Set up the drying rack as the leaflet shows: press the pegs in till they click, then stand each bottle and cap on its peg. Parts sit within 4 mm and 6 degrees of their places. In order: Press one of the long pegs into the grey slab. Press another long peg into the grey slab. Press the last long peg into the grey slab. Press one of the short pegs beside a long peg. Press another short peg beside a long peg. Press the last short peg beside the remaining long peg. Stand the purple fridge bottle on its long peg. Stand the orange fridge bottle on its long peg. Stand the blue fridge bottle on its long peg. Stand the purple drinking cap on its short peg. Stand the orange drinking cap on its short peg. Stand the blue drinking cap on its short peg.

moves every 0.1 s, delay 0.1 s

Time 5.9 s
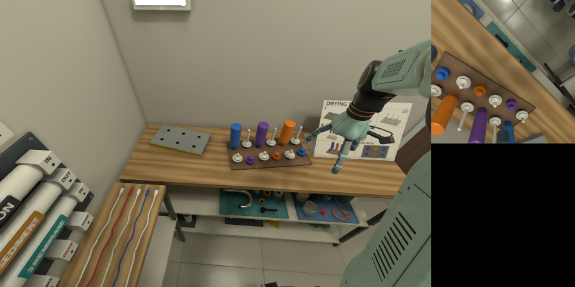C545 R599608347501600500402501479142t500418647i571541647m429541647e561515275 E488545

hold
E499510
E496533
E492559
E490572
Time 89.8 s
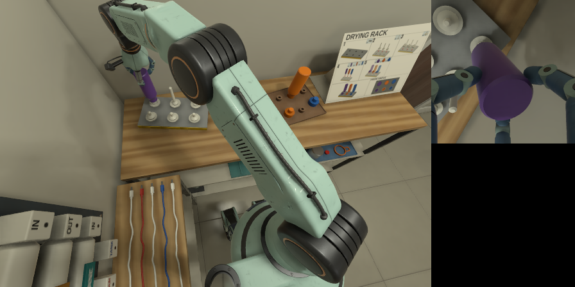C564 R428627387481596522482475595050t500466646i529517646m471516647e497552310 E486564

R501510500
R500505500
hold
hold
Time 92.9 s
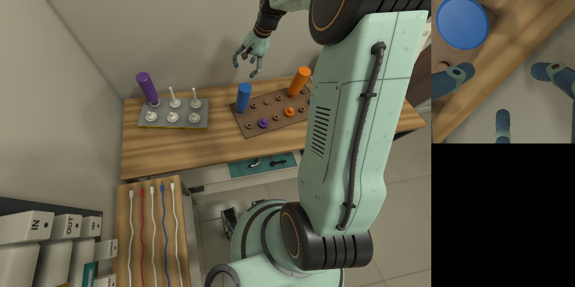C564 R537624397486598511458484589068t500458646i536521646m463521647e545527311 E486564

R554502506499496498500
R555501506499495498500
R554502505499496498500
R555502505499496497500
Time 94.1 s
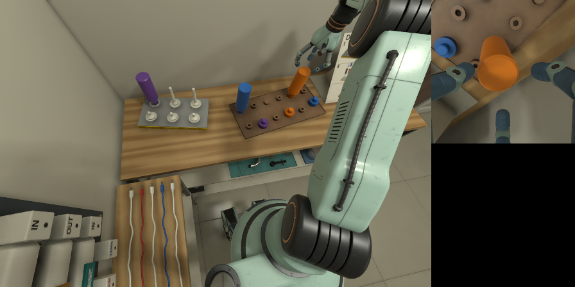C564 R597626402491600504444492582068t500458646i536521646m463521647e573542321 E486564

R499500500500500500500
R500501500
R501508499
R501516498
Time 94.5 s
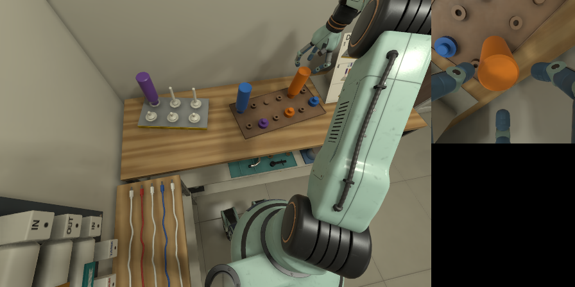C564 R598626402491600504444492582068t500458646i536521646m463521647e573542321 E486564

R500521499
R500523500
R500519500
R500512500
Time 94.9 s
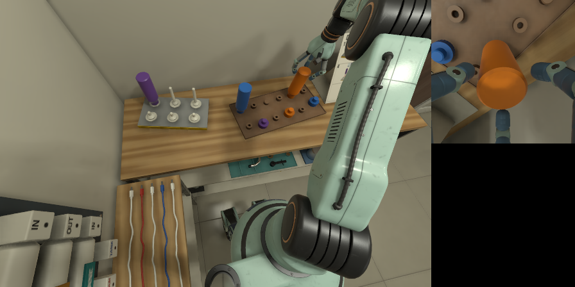C564 R598635402491600504444492582068t500458646i536521646m463521647e574545323 E486564

R500505500
hold
hold
R500501500t500505500i496498500m505498500
hold
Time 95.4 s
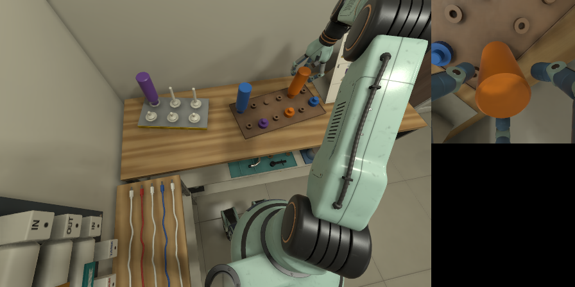C564 R598638402491600504444492582068t500458646i536521646m463521647e574546323 E486564

Rm505498500
Rt500505500i496498500m505497500
Rt500505500i496498500m505497500
Ri496498500m505497500
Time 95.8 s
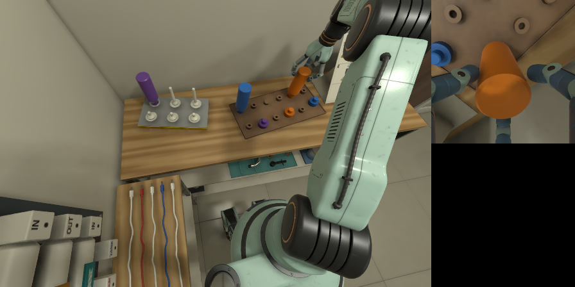C564 R598638402491600504444492582056t500464646i532518646m469518647e574546323 E486564

Rt500505500i496498500m505497500
R500499500t500503499i497498499m504497498
R500490500t500509497i489493496m512493495
R499478500t500515495i481489493m520488492
R495464499t500517494i479488492m521487491
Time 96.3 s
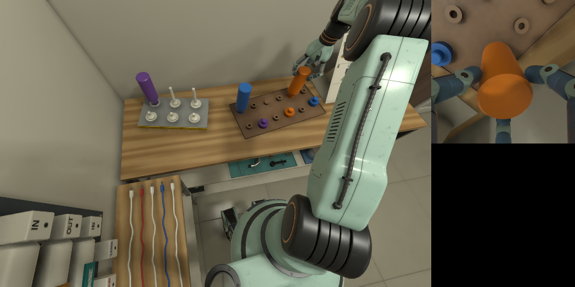C564 R598636402491600504444492582051t500466646i530517646m472517647e574545323 E486564

R490454499
R481452498i480489492
R472455497
R463461496500502500500
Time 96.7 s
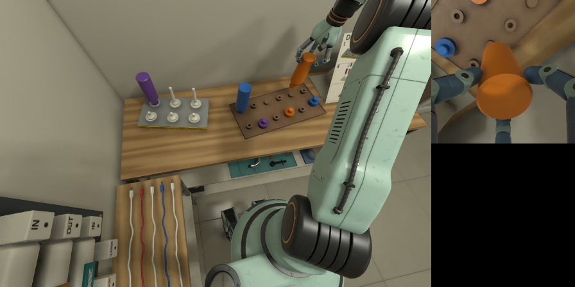C564 R593618401491600504444491583049t500467646i529516646m473516646e570538318 E486564

R457469495499505500500
R451477494499506500500
R448484494500506500500
R446490494500505501500
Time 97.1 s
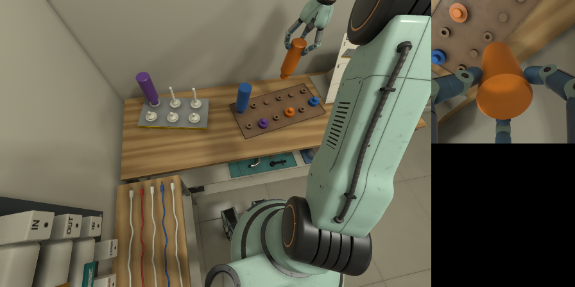C564 R575604399492600505449492586049t500467646i529517646m473516646e561529313 E486564

R446494494500505501500
R446497494499506500500
R446498494499506500500
R445499494500506501500
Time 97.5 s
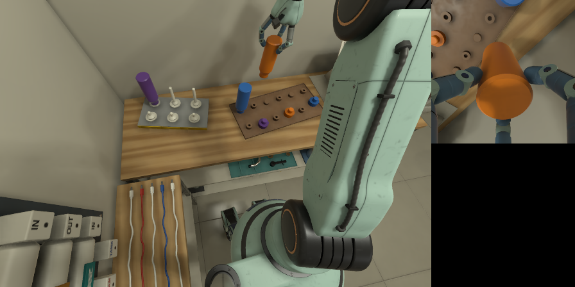C564 R550600397493600505457492590049t500467646i529517646m473516646e551524308 E486564

R446499493500506501500
R447499493500506501500
R446498494500505500500
R445498494500505500500
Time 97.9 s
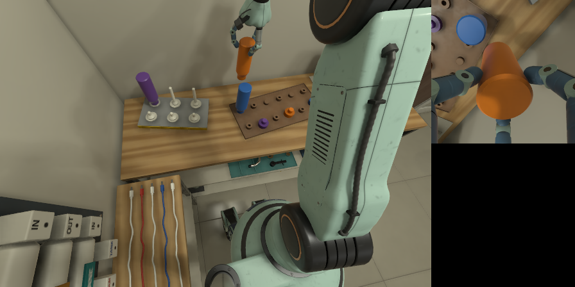C564 R526600394493600506466492594049t500467646i529517646m473516646e542523305 E486564

R445499494500506501500
R446499493500506501500
R446499494500506500500
R445499494500506500500
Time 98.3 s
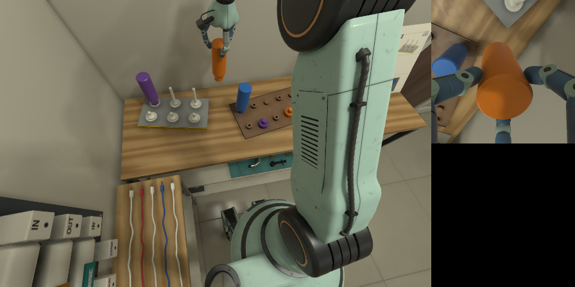C564 R502599391493600507474492596049t500467646i529517646m473516646e532525305 E486564

R445499494500505501500
R446499494500505501500
R445499493500506501500
R446500493500506500500
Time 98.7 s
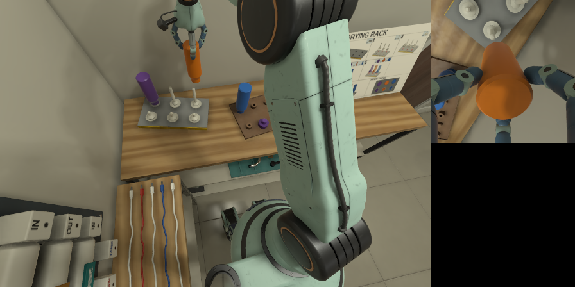C564 R478599389494600507483492598049t500467646i529517646m473516646e521530308 E486564

R449501494500505500500
R461506496500504501500
R474510497
R488507498
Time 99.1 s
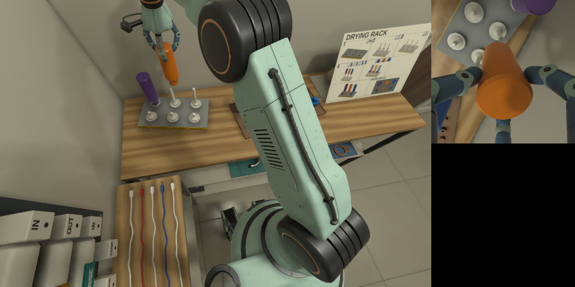C564 R456600386495600508491492599049t500467646i529517646m473516646e509540310 E486564

R497502500
hold
hold
R500512499
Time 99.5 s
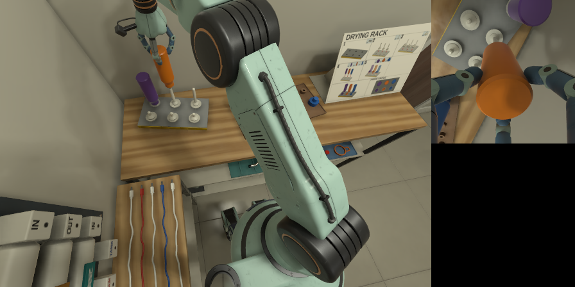C564 R453602386494600508491492599049t500467646i529517646m473516646e507543311 E486564

R500524498
R500533499
R500538500i481488492m519488492
R500541500
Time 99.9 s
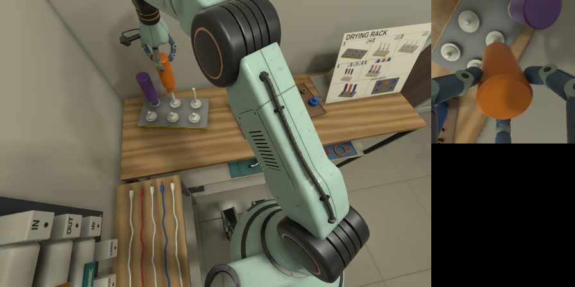C564 R453611386494600508491492599049t500467646i529517646m473516646e507543311 E486564

R500538500
R500530500
R500521500
R500514500
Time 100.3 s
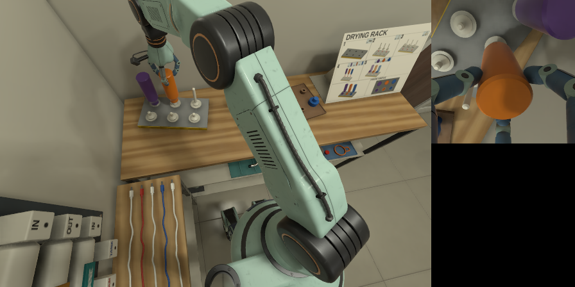C564 R453627386494600508491492599049t500467646i529516646m473516646e506546313 E486564

R501510500
R500505500
hold
hold
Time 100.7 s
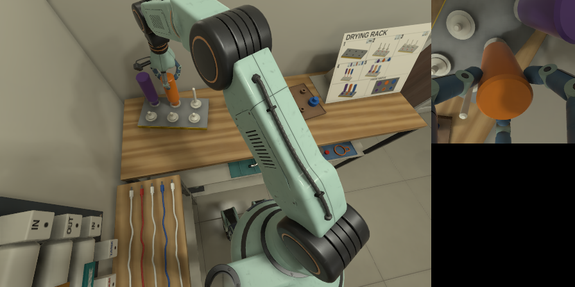C564 R453631386494600508491492599049t500467646i529516646m473516646e506547314 E486564

R500501500t500513496i485491495m514490495
Rt500504499i495497499m505497499
Rt500499500i501500500m499501500
R500500500t500497500i503501500m497502500
R500495500t500495500i504502500m496502500
R500488500t500492500i507504500m492504500
R500480500i505504500
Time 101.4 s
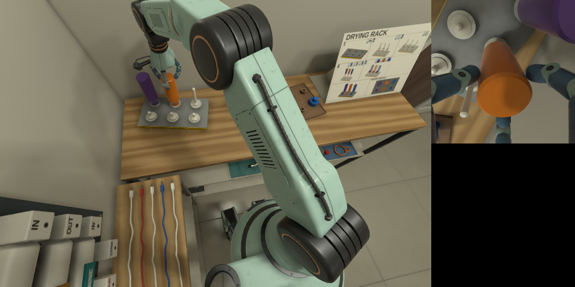C564 R453630386494600508491492599057t500463646i532518646m469518647e506546313 E486564

R503476499t500496500m495502500
R511480499500496499500t500499500i501501500m498501500
R520485499500490499500
R529492498500486499500
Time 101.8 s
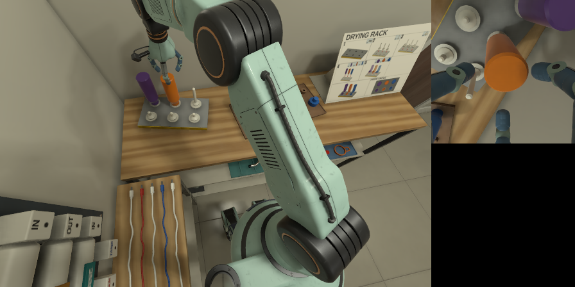C564 R456621385494600508486491599068t500458646i536521646m464521646e508542312 E486564

R537497497499483499500
R540501496499481498500
R539503496499481498500
R539504497499482498500
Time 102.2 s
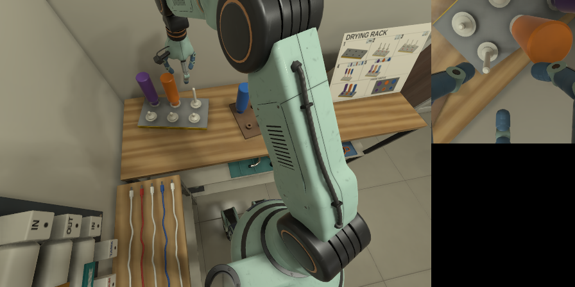C564 R472620384494600506460493591068t500458646i536521646m464521646e516534309 E486564

R539503497499482498500
R539503497500481498500
R539503496500481498500
R539504496499482498500
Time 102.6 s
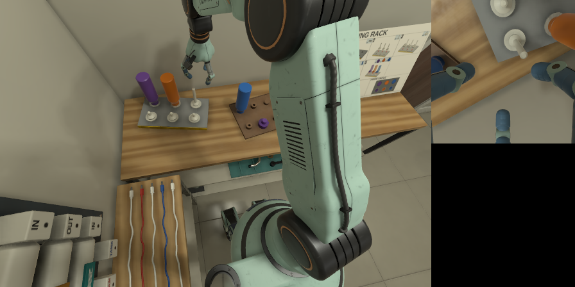C564 R490622382495600504436494576068t500458646i536521646m464521646e525528307 E486564

R539504497499482498500
R540503497499481498500
R539503497499482498500
R539503497500482498500
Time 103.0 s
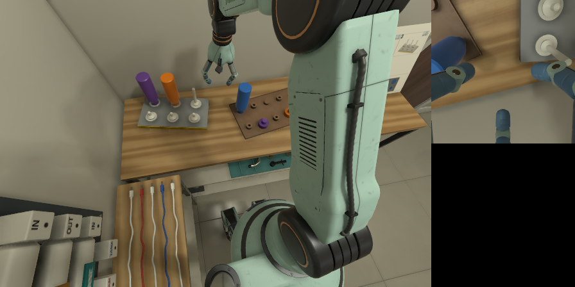C564 R507623380497600502417497555068t500458646i536521646m464521646e532524305 E486564

R538504496500481498500
R538504496499481498500
R537503497499482498500
R529502498500487499500
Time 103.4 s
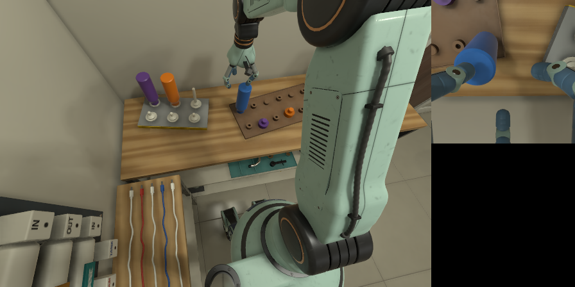C564 R524625379499600500404499529068t500458646i537521646m464521646e538522304 E486564

R521502498500492499500
R511501499500496499500
hold
R500500500
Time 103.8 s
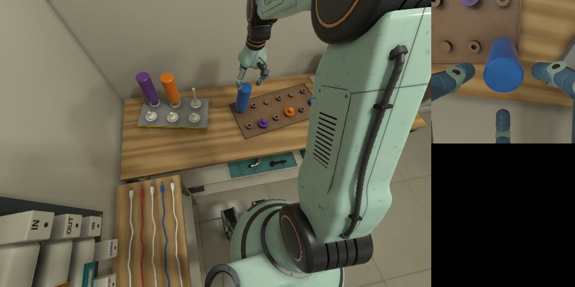C564 R532625378500600500402500519068t500458646i536521646m464521646e542521303 E486564

hold
R500502500
R499509502
R498516503
R498522502
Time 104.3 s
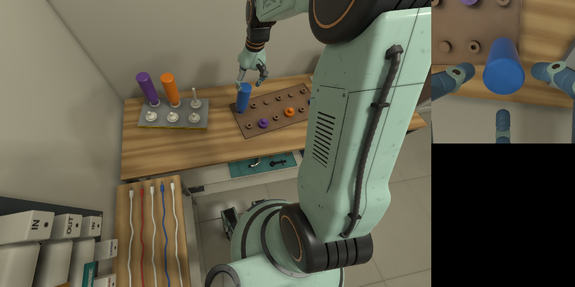C564 R532628379500600500402500519068t500458646i536521646m464521646e542521304 E486564

R499523500
R500518499
R500512500
R500507500
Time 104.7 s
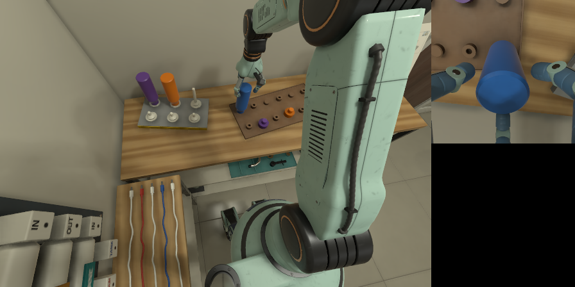C564 R532637379500600500402500519068t500458646i537521646m464521646e541525308 E486564

hold
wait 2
Rt500504500i496498500m504498500
R500501500
Rt500505500m504498500
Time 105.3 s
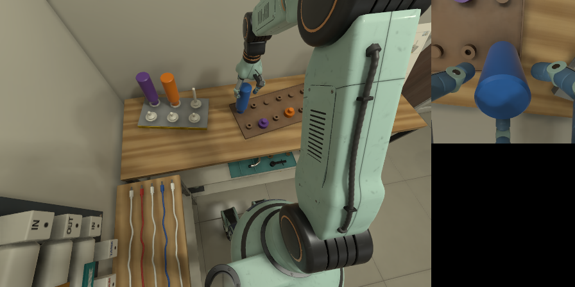C564 R532638379500600500402500519067t500458646i536521646m464521646e541525308 E486564

Rt500504500i496498500m504498500
Rt500504500i496498500m504498500
Rt500504500i496498500m504498500
Rt500504500i496498500m504497500
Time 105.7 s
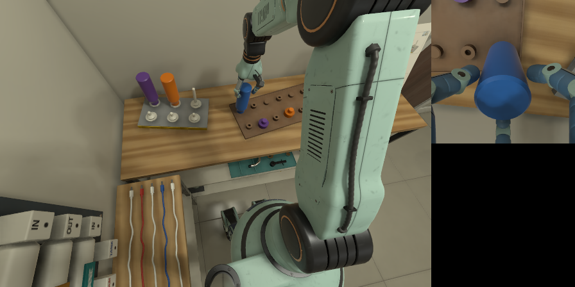C564 R532638379500600500402500519056t500464646i531518646m469518647e541525309 E486564

R500498500t500504500i497498500m504497500
R498490500t500499500i496498500m501499500
R495480501t500505499i493496498m507496498
R483472502500502500500t500512496i486492495m515492494
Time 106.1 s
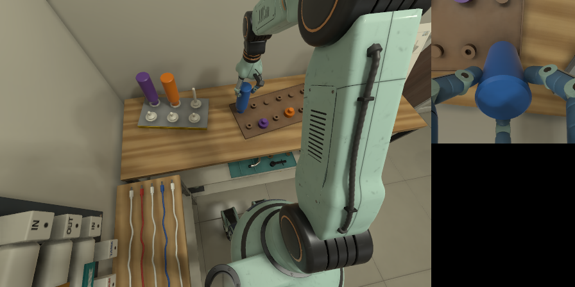C564 R531636379500600500402500519051t500467647i529517647m471517647e541525308 E486564

R470467503500504500500t500518494i480488492m522488491
R460468505499507500500i481489492
R455470506499509500500
R453473505500509500500m519489492
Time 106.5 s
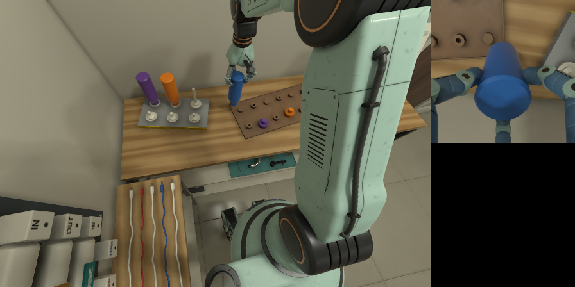C564 R519623380500600500403500525047t500468646i528516646m473516646e537523304 E486564

R453473505500509500500
R453473505500509500500
R454474506500509501500
R455475505500509501500
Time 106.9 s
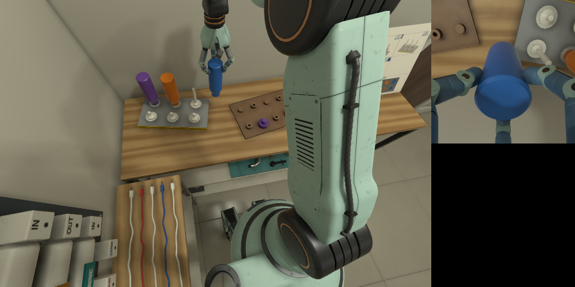C564 R499610383501600500408501539047t500468646i528516646m473516646e529525305 E486564

R457477505500509500500
R466487503500507500500
R477498502500506501500
R490502502
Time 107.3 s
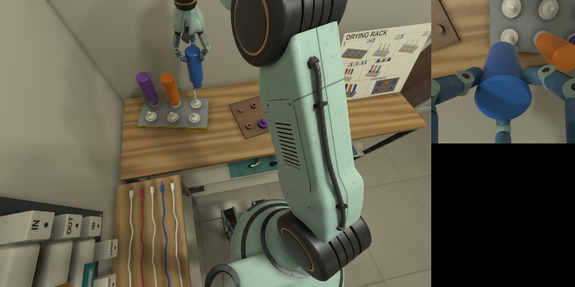C564 R481601385501600500413501550047t500468646i528516646m473516646e521531308 E486564

R498501501
R500500500
hold
R500502500
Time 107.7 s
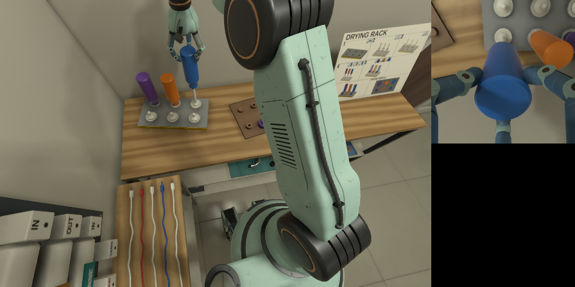C564 R478602385500600500415500553047t500468646i528516646m473516646e519533309 E486564

R500512499
R499523498
R499532499
R500538500
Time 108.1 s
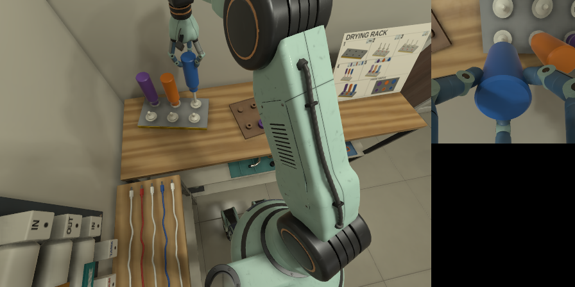C564 R477609385500600500415500553047t500468646i528516646m473516646e519533309 E486564

R501540500
R500538500
R500530499
R500521499
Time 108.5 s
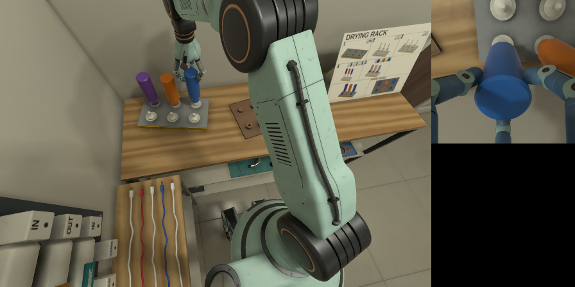C564 R477626385500600500415500553047t500468646i528516646m473516646e517537312 E486564

R501514500
R500510500m519488492
R500505500
hold
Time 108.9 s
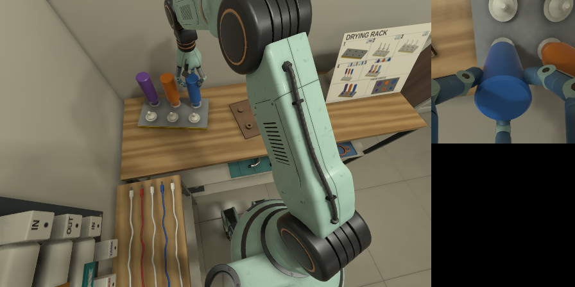C564 R477632385500600500415500553047t500468646i527516646m473516646e517539314 E486564

hold
Rt500512496i485491494m514491494
R500500500t500504499i495497499m505497499
Rt500499500i501501500m499501500
R499499500t500497500i503502500m497502500
R499490500t500495500i504502500m496502500
R501479500t500491500i508504500m492505500
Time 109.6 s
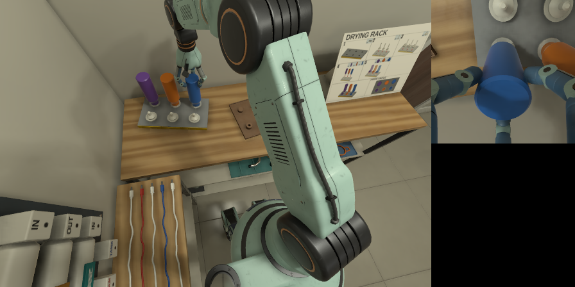C564 R478631385500600500415500553052t500466646i529517646m471517646e517539313 E486564

R505472498t500493500m493504500
R512474494500501500500i504503500m495503500
R524486488500505500500m498501500
R535499483500510500500
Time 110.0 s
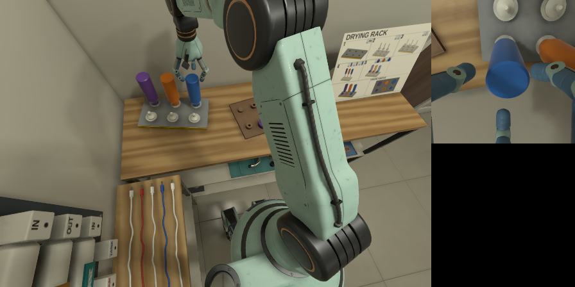C564 R480621383500600500415500553067t500458646i536521646m464521646e519534310 E486564

R542510480499512499500
R545518478499512499500
R545521479500511500500
R545521479500511500500
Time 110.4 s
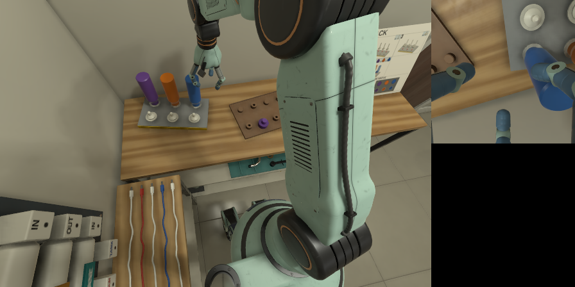C564 R497624375500600500425500566068t500458646i536521646m464521646e528524303 E486564

R546521481500512499500
R546523483499512499500
R546524485499512500500
R545524487500511500500
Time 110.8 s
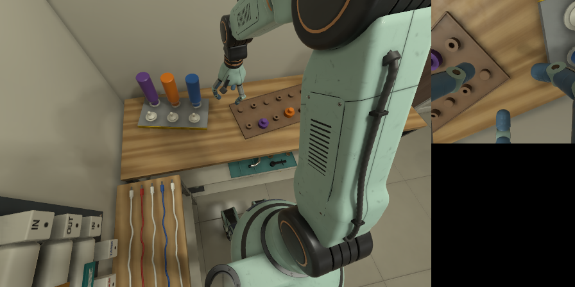C564 R518634366500600500438500579068t500458646i536521646m464521646e536519300 E486564

R547524489500511499500
R547525491500512499500
R547526493500512499500
R545525494500511499500
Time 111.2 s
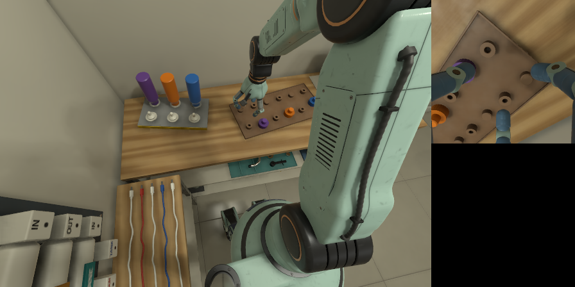C564 R538645361500600500453500588068t500458646i536521646m464521646e543520302 E486564

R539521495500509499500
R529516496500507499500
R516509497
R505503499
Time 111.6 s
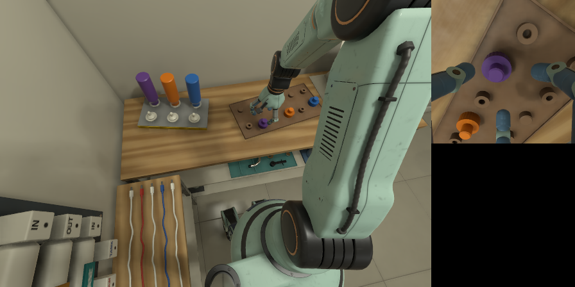C564 R555655359500600500466500594068t500458646i536521646m464521646e550523307 E486564

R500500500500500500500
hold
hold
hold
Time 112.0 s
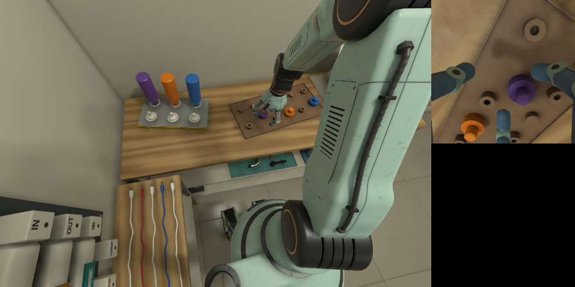C564 R556656358500600500467500594068t500458646i536521646m464521646e551523307 E486564

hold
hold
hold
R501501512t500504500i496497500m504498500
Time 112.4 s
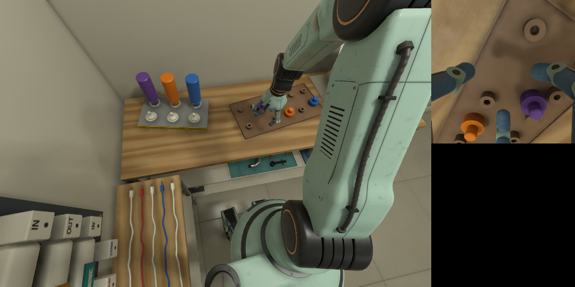C564 R556655358500600500467500594068t500458646i536521646m464521646e551523307 E486564

R501502525t500511500i490494500m510494500
R502503536t500511500m510494500
R503504542t500511500i490494500m510494500
R503508539t500501500i498499500m502499500
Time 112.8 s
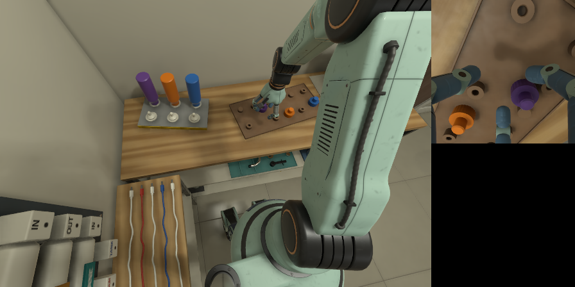C564 R557656368500600500467500594051t500467646i529517646m471517646e551528312 E486564

R502511530t500506498i492495497m508495497
R501516516t500504500i497498500m504498500
R500519505t500503501
R500512500t500502502
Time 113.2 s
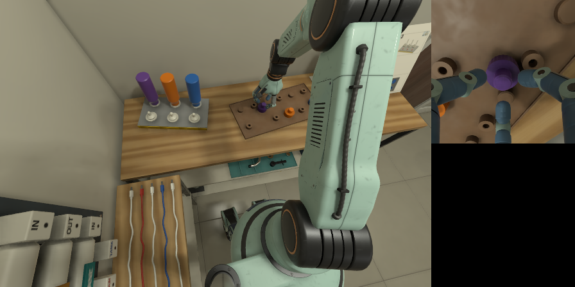C564 R558661381500600499467501594036t500473645i522513645m478513645e552537320 E486564

R500504500t500504499i494497498m506497498
Rt500501500i500499500m500499500
Ri500500501m499500501
Rt500503500i499499501m502499501
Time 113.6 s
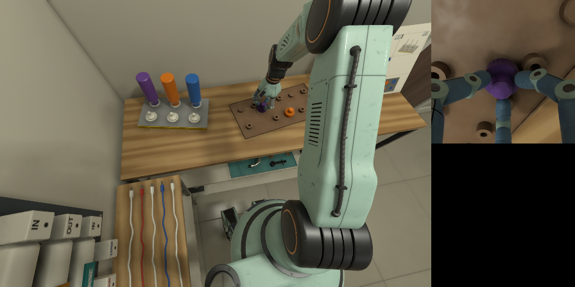C564 R558664381500600500467500594029t500476646i519511645m481511645e552539322 E486564

Ri497499501
R500501499t500505500i496498500m504498500
Rt500504500i496498500m504497500
R500500500t500504501i496497500m504498500
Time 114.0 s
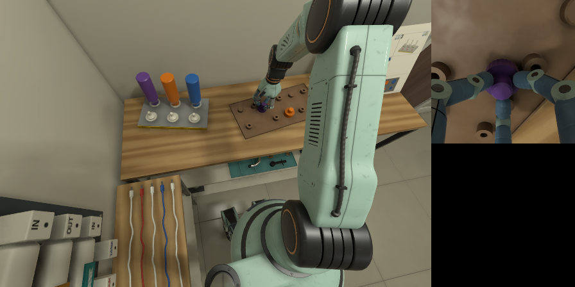C564 R558665381500600500467500594025t500480646i518510647m483510646e552539322 E486564

Rt500504500i496497500m504497500
Rt500505500i496497500m504497500
Rt500503498i496498498m504498498
R499499500t500509495i488494493m511493493
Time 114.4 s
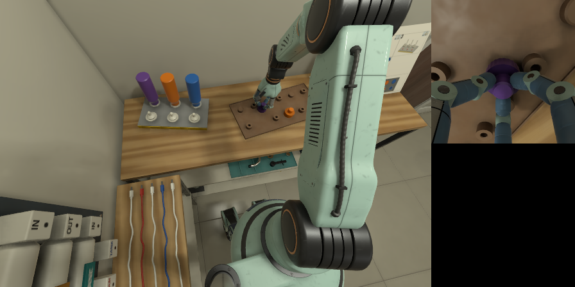C564 R558664381500600500467500594019t500482647i515509647m485509647e552539322 E486564

R496492499t500515492i481489488m518489488
R490485496t500516492i480488487m520488487
R476484489i482488488m519489488
R461486484
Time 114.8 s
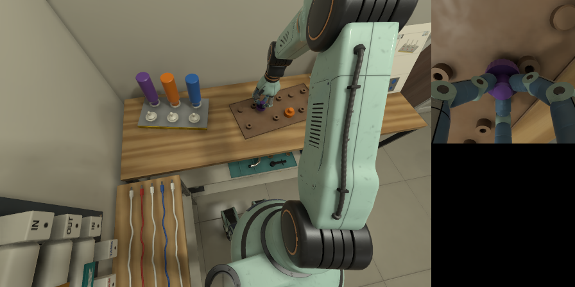C564 R554660380500600500467500594016t500483646i513508646m487508646e551537320 E486564

R453488481i483489489
R450489479500501500500
R449490479500503500500
R449490479499505500500
